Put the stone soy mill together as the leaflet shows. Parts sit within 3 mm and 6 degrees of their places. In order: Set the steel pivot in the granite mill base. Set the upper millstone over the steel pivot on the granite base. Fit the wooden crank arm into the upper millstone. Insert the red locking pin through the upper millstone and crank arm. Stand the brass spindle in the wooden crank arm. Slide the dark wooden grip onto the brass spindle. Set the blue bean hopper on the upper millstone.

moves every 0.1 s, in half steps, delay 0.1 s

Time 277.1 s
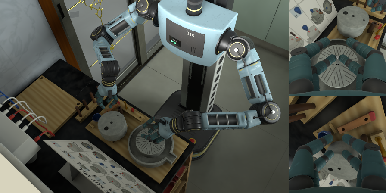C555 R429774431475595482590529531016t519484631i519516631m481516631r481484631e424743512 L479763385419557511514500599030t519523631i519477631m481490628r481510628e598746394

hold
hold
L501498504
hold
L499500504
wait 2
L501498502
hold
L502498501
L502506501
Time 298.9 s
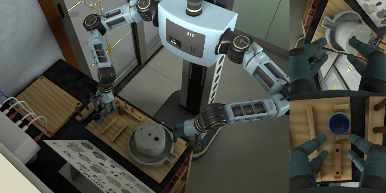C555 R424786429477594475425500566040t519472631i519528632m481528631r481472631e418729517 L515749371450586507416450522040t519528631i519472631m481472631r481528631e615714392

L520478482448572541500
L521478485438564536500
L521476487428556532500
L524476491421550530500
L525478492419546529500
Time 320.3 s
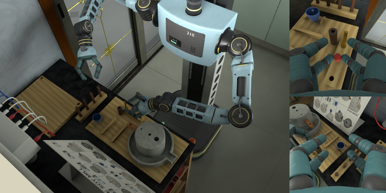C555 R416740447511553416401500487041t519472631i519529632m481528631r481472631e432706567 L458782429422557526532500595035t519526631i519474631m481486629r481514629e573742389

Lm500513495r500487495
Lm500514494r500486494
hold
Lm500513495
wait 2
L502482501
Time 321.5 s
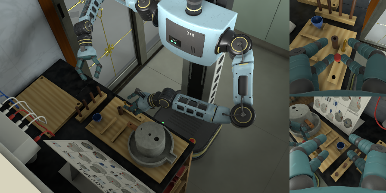C555 R416740447511553416401500487041t519472631i519529632m481528631r481472631e432706567 L459769427422557526532500595035t519526631i519474631m481486630r481513629e574736386

L531404422
L537420401500500500500
L542434389
L543442385
L541448387
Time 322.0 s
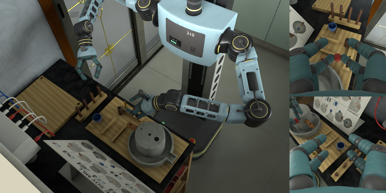C555 R416740447511553416401500487041t519472631i519529632m481528631r481472631e432706567 L465754410422557526532500595035t519526631i519474631m481486630r481513629e582727383

L540456396
L531478422501498502500
L520502450
L511512476
L505510490
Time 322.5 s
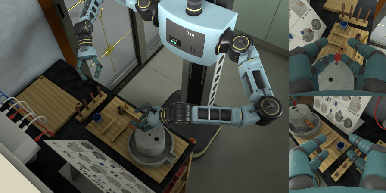C555 R416740447511553416401500487041t519472631i519529632m481528631r481472631e432706567 L471749393422556526531500595035t519526631i519474631m481486630r481513629e590724384

hold
hold
hold
L501502504498500501500
L502506506496500501500
L502506506
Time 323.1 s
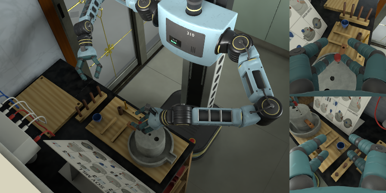C555 R416740447511553416401500487041t519472631i519529632m481528631r481472631e432706567 L471750392421557525531501595035t519526631i519474631m481486630r481513629e591724384

L503506503
L502508501
L502510501
L502512501
L502512501
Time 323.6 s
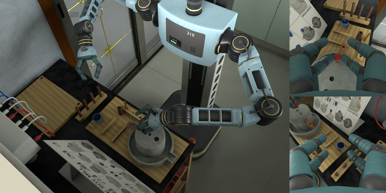C555 R416740447511553416401500487041t519472631i519529632m481528631r481472631e432706567 L471752393421557525531501595035t519526631i519474631m481486630r481513629e591725384

hold
hold
hold
hold
L502510501
L502520501
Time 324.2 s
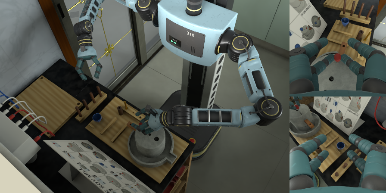C555 R416740447511553416401500487041t519472631i519529632m481528631r481472631e432706567 L471753393421557525531501595035t519526631i519474631m481486630r481513629e591726384

L502534501e498506501
L501538502
L502538501
L502530501
L502520501
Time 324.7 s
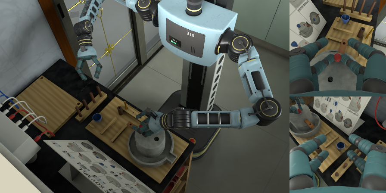C555 R416740447511553416401500487041t519472631i519529632m481528631r481472631e432707567 L471760393421557525531501595035t519526631i519474631m481486630r481513629e591727384

hold
hold
hold
R502500499 Lm500507498r500493497
Lm500501500r500501500
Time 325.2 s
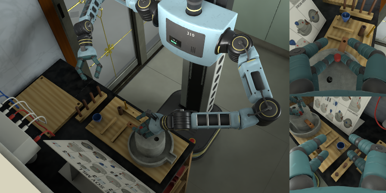C555 R416740447511553416401500487041t519472631i519529632m481528631r481472631e432707567 L471761393421557525531501595035t519526631i519474631m481486630r481513629e591728385

Lt500502500i500498500m500498500r500502500
Lt500499500i500501500r500502500
L502498501i500501500
L502496501i500501500m500499500
L502482501
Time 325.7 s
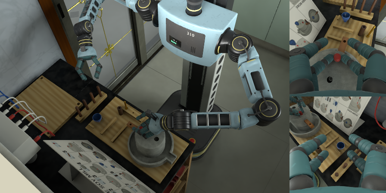C555 R416740447511553416401500487041t519472631i519529632m481528631r481472631e432707567 L471761393421557525531501595034t519525631i519475631m481484630r481514629e591728385

L500468506r500501500
L489462526499498498500
L477470549499494498500m500492500r500509501
L462494576499492496500t500501500i500499500m500491501r500510501
L452516596499490496500r500509501
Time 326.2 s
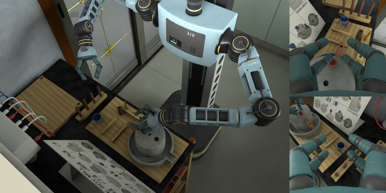C555 R416740447511553416401500487041t519472631i519529632m481528631r481472631e432707567 L468756399421558523528501596034t519525631i519475631m481479630r481520630e588726383

L447532608499488496500r500505501
L446538612499488496500
R502498501 L446540612501488498500m500498500
L446540612501488498500
L448536605501486498500r500501500
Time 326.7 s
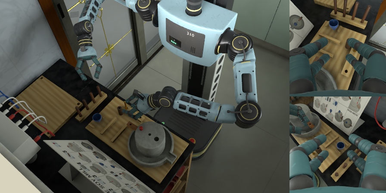C555 R416740447511553416401500487041t519472631i519529632m481528631r481472631e432707567 L457764421422560516521501598036t519526631i519474631m481474631r481525631e571732385

L452534598499488498500
L463526578499490498500
L476520558
L486510531499496498500
L496506516500498500500
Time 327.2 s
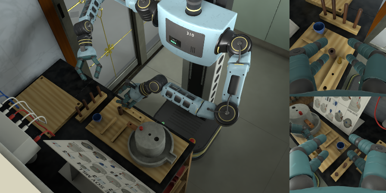C555 R416740447511553416401500487041t519472631i519529632m481528631r481472631e432707567 L449770436422562511515501599036t519526631i519474631m481474631r481526631e558740391

hold
hold
hold
L502514499
L503528497
L503538497
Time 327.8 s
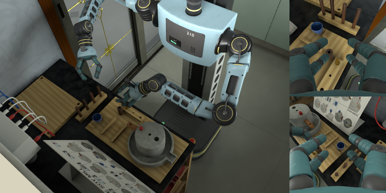C555 R416740447511553416401500487041t519472631i519529632m481528631r481472631e432707567 L449771436422562511514500599036t519526631i519474631m481474631r481526631e558741392

L503538497
L504528499
hold
hold
hold
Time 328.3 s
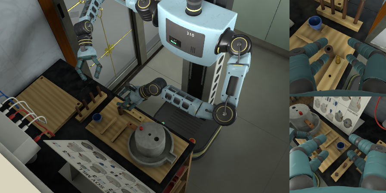C555 R416740447511553416401500487041t519472631i519529632m481528631r481472631e432707567 L449777436422562511514500599036t519526631i519474631m481474631r481526631e559744393

hold
Lm500508500r500492500
Lm500513498r500487498
Lm500516495r500484495
Lm500516494r500484494
Lm500515493r500485493
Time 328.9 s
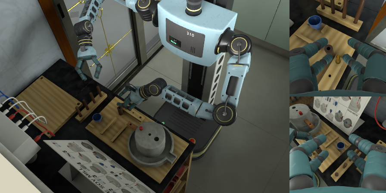C555 R416740447511553416401500487041t519472631i519529632m481528631r481472631e432707567 L449777436422562511514500599036t519526631i519474631m481486628r481513628e559744393

Lm500513494r500487494
Lm500514493r500486492
Lm500514492
hold
hold
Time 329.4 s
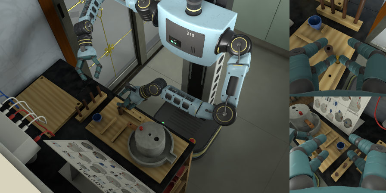C555 R416740447511553416401500487041t519472631i519529632m481528631r481472631e432707567 L449777436422562511514500599036t519526631i519474631m481491626r481509626e559744393

L502480501
L502458499m500513493r500486493
L505428488
L508406472
L516402443
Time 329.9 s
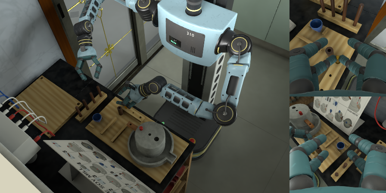C555 R416740447511553416401500487041t519472631i519529632m481528631r481472631e432707567 L449770435422562511514500599036t519526631i519474631m481491626r481509626e558739390

L525410415
L532424392499500498500
L533432381
L533440381498500499500
L529448389
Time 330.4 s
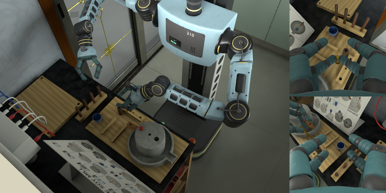C555 R416740447511553416401500487041t519472631i519529632m481528631r481472631e432707567 L454754416423562511514501599036t519526631i519474631m481491626r481509626e569728384

L523472416
L517498445
L510510472
hold
hold
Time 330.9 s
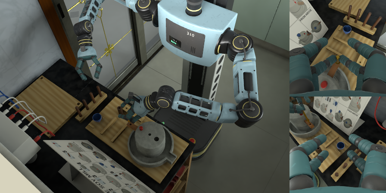C555 R416740447511553416401500487041t519472631i519529632m481528631r481472631e432707567 L457750403423563510515501599036t519526631i519474631m481491626r481509626e574726383

hold
hold
L503504503499498498500
L501508504
L501508504499500498500
L502508501
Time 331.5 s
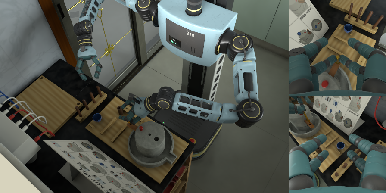C555 R416740447511553416401500487041t519472631i519529632m481528631r481472631e432707567 L457752402423563510514501599036t519526631i519474631m481491626r481509626e574726383

L502510501
L504514501
L504518501
L504520501
L502520501e498500501
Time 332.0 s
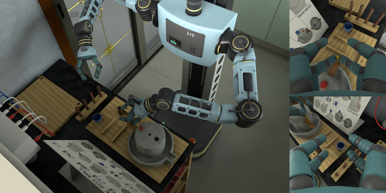C555 R416740447511553416401500487041t519472631i519529632m481528631r481472631e432707567 L457755403424564510514502599036t519526631i519474631m481491626r481509626e574727383

L502518501
L502512501
hold
hold
hold
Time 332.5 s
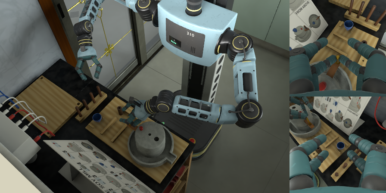C555 R416740447511553416401500487041t519472631i519529632m481528631r481472631e432707567 L457757403423564510514502599036t519526631i519474631m481491626r481509626e575727383

L502502501m500507497r500493497
Lm500500501r500501500
Lt500502500i500498500m500498500r500502500
L502500499t500505500i500495500m500496500r500504500
L502496499t500502500i500498500
L502492501i500499500
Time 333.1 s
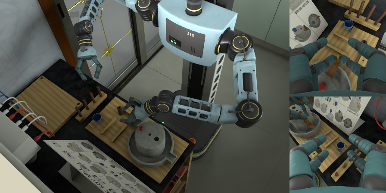C555 R416740447511553416401500487041t519472631i519529632m481528631r481472631e432707567 L457758403424564510514502599041t519529631i519471631m481488627r481512627e574727383

L502480501m500489503r500511503
L501464504m500487503r500513503
L496442514m500487503r500512503
L486432531501500502500t500501500m500491502r500508502
L471460557501500504500
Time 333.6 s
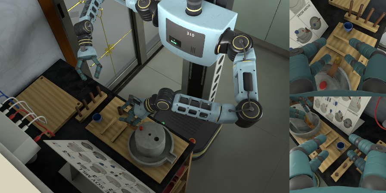C555 R416740447511553416401500487041t519472631i519529632m481528631r481472631e432707567 L457752404424564510514502599041t519528631i519471631m481475630r481525630e573725383

L460502581502500506500m500497501r500503501
L452538596502500508500
L451558600503500510500
L455574593503500510500
L460588583503500510500
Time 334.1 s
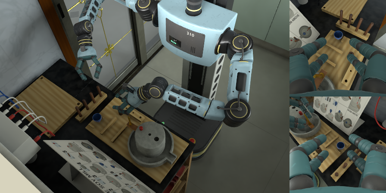C555 R416740447511553416401500487041t519472631i519529632m481528631r481472631e432707567 L448754420421560511514501599042t519529631i519471631m481471631r481528631e561731386

L471600563
L482602545
L493588525
L499566511
L502538506
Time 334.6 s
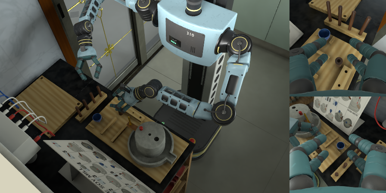C555 R416740447511553416401500487041t519472631i519529632m481528631r481472631e432707567 L442773431419558511514500599042t519529631i519471631m481471631r481528631e556742392

hold
hold
hold
hold
L504512499
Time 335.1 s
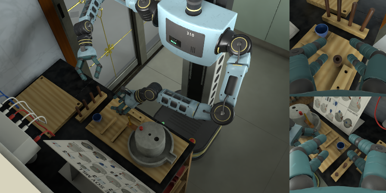C555 R416740447511553416401500487041t519472631i519529632m481528631r481472631e432707567 L442777431419558511514500599042t519529631i519471631m481471631r481528631e556743393

L504526499
L504534499
L502534499
L502524499
hold
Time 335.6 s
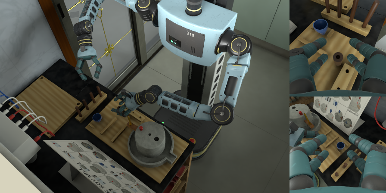C555 R416740447511553416401500487041t519472631i519529632m481528631r481472631e432707567 L442782431419558511514500599042t519529631i519471631m481471631r481528631e557745394

hold
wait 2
Lm500508501r500491501
Lm500512499r500488499
Lm500512499r500488499
Lm500513498r500487497
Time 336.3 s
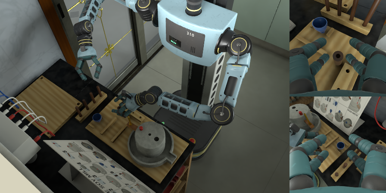C555 R416740447511553416401500487041t519472631i519529632m481528631r481472631e432707567 L442783431419558511514500599042t519529631i519471631m481477631r481523631e557746395

Lm500512498r500488497
Lm500512497r500487497
Lm500513496r500487496
hold
hold
